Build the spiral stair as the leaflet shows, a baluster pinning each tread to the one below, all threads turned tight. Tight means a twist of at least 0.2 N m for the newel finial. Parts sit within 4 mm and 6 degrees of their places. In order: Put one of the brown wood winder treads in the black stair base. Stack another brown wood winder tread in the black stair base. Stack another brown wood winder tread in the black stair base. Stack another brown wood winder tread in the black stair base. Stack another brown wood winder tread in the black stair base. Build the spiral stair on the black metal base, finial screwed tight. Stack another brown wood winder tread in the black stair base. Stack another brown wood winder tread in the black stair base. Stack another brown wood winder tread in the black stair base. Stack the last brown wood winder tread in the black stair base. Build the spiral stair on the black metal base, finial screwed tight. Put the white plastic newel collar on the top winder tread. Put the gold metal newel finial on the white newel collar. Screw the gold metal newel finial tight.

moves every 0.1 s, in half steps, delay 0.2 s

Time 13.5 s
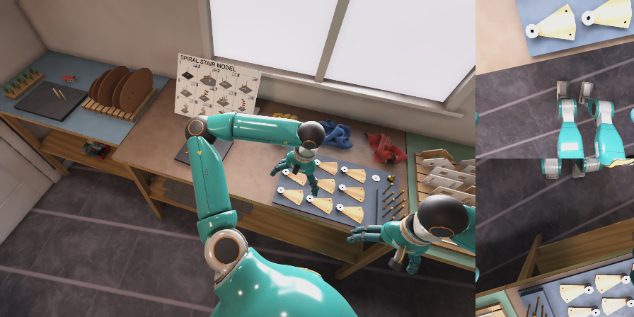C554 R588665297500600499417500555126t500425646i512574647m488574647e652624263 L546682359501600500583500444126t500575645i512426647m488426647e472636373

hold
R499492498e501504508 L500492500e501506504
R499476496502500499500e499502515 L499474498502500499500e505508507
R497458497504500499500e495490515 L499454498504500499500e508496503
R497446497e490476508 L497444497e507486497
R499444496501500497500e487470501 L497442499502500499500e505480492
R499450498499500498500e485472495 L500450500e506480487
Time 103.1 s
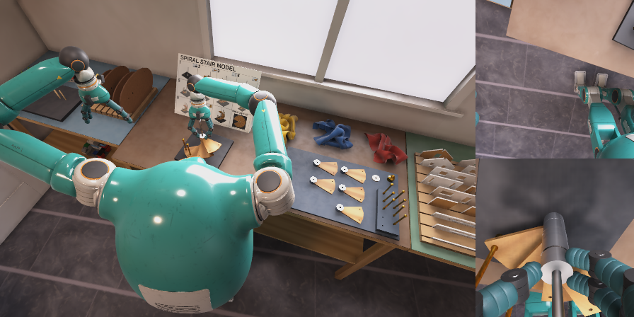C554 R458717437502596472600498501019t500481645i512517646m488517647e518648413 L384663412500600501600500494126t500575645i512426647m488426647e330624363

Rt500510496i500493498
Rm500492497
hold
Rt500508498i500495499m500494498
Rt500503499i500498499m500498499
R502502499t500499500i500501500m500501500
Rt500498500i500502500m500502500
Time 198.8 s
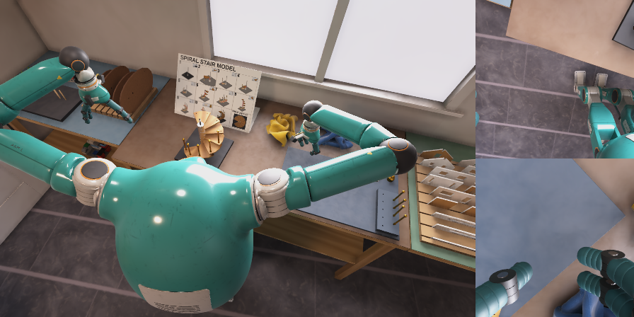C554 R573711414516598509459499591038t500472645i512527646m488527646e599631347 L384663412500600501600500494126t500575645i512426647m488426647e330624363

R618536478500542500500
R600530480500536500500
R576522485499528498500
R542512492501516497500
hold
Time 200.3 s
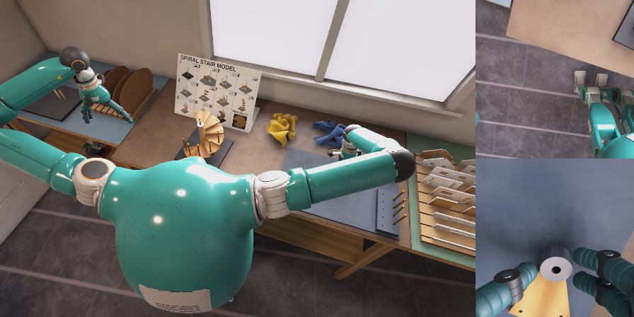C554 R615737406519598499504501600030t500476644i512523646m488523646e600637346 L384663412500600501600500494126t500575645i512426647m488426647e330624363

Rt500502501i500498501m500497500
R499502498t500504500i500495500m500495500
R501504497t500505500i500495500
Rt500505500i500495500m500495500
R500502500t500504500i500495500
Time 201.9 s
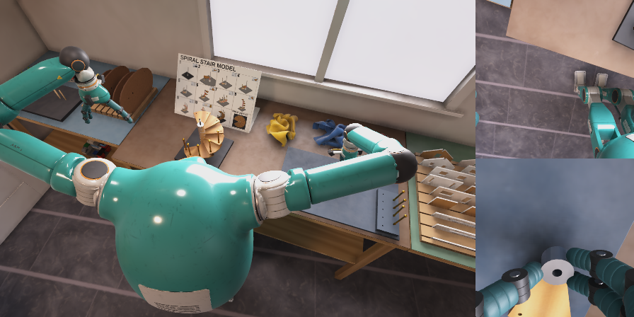C554 R615734406519598499504500600018t500482645i512518646m488517646e600635344 L384663412500600501600500494126t500575645i512426647m488426647e330624363

R410450518500458500500
R392452521500450500500
R388454520500446500500
R384454522500444500500
R384454522498446501500
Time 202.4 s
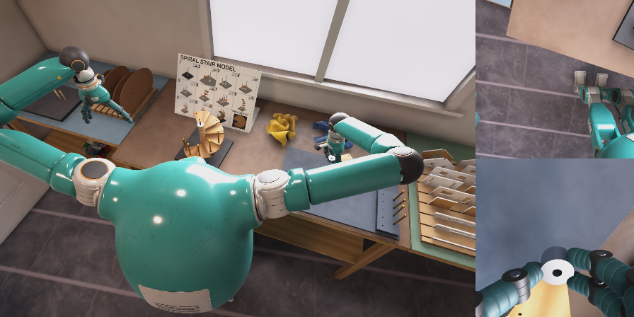C554 R594720410519598506470500595018t500482645i512518646m488517647e599631341 L384663412500600501600500494126t500575645i512426647m488426647e330624363

R384454522498446501500
R384454522500446500500e490498547
R386454521500446500500
R384452522500446500500
R384454522498446501500
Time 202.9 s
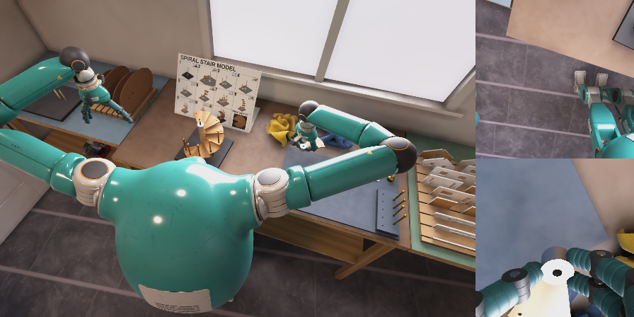C554 R562707416514598514427500568018t500482645i512518646m488517647e598630348 L384663412500600501600500494126t500575645i512426647m488426647e330624363

R386454521498446501500
R386454521501446502500e463494577
R384454522501446502500e456490579
R385454523500446500500e448490582
R385452523500446500500
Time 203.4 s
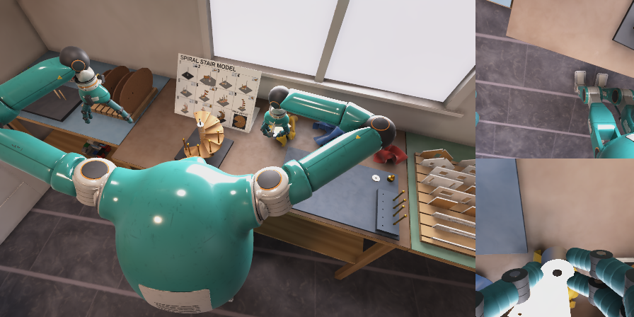C554 R534696421506598519404500528018t500482645i512518646m488517647e592630367 L384663412500600501600500494126t500575645i512426647m488426647e330624363

R384454522500446500500
R382456522501446502500
R382458522499446503500
R382462522498446501500e413488564
R380466523500444500500e409488559
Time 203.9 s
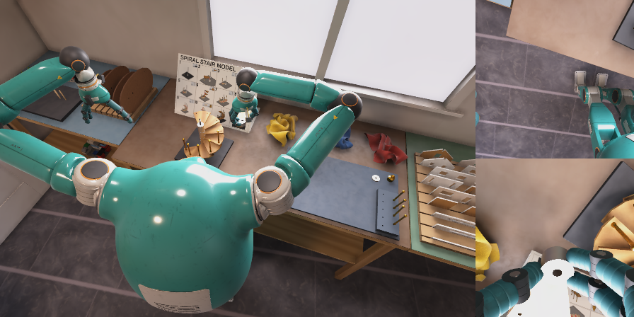C554 R499682428495598519404500473018t500482645i512518646m488517647e575628389 L384663412500600501600500494126t500575645i512426647m488426647e330624363

R380472523503446501500e406492552
R385478523501448502500e404500546
R402478519501456502500e416498533
R426486514501466502500
R462492508503482501500
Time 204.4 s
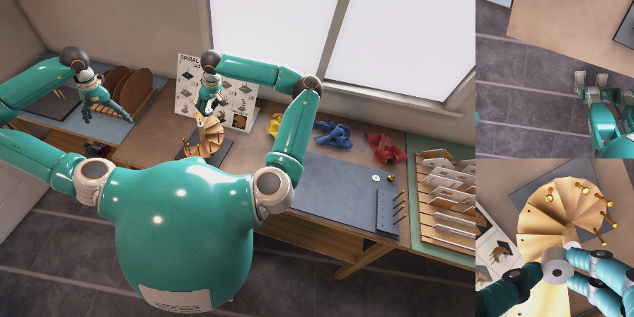C554 R467674434486598513429499430018t500482645i512518646m488517647e549626404 L384663412500600501600500494126t500575645i512426647m488426647e330624363

R488496502
R500498500
hold
hold
hold
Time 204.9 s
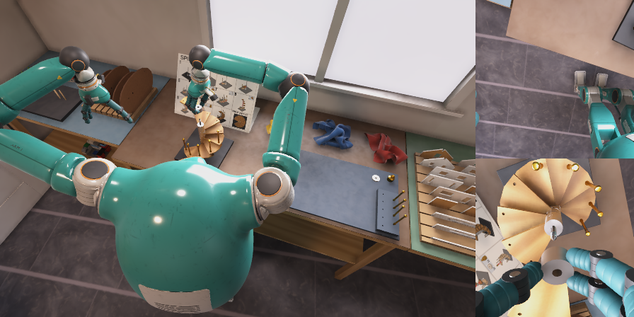C554 R460673435484598512438500422018t500482645i512518646m488517647e540626407 L384663412500600501600500494126t500575645i512426647m488426647e330624363

R500522504499500503500
R498544507498498505500t500515494m500486494
R498558507
R498556505499500503500
R499548503
R500534500
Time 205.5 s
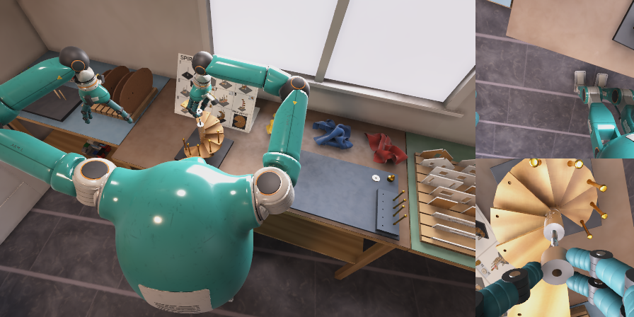C554 R459680436482598511438497421018t500482645i512518646m488517646e541631408 L384663412500600501600500494126t500575645i512426647m488426647e330624363

R500518500
hold
hold
hold
hold
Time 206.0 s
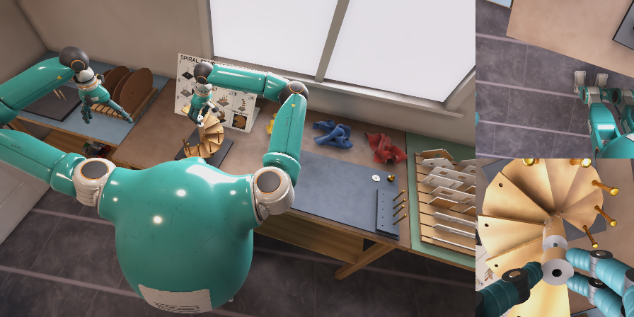C554 R459688437481598511438497422018t500482645i512517646m488517646e542635409 L384663412500600501600500494126t500575645i512426647m488426647e330624363

R502520499t500514494i500489496m500488495
R500538500500498500500t500513495i500490497m500489496e503514501
R500532500t500512496i500491497
Rt500511496m500489496
hold
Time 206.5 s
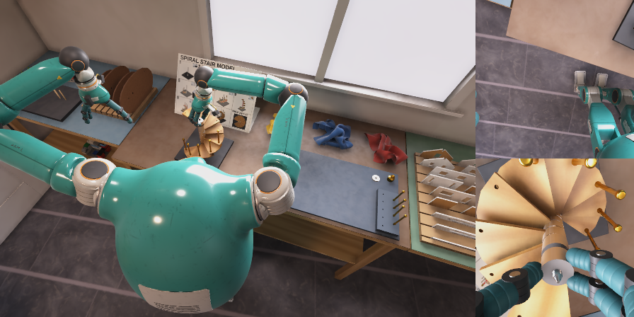C554 R459693437481598510439497421018t500482645i512518646m488517646e542637409 L384663412500600501600500494126t500575645i512426647m488426647e330624363

Rt500511496i500492498m500490497
hold
R501502502t500510497
R501504502i500492498
Rt500509497i500493498m500491497
Rt500508497
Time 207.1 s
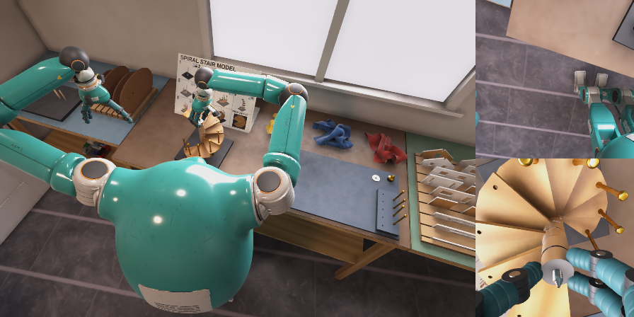C554 R459694437481598510439497421019t500482645i512518646m488517646e542638409 L384663412500600501600500494126t500575645i512426647m488426647e330624363

R500500500t500507497i500494498m500492497
hold
Rt500505498i500496499m500494498
Rt500502500i500499500m500498500
R500502500t500499500i500501500m500501500
Rt500498500i500502500m500502500
Rt500497500i500503500m500503500
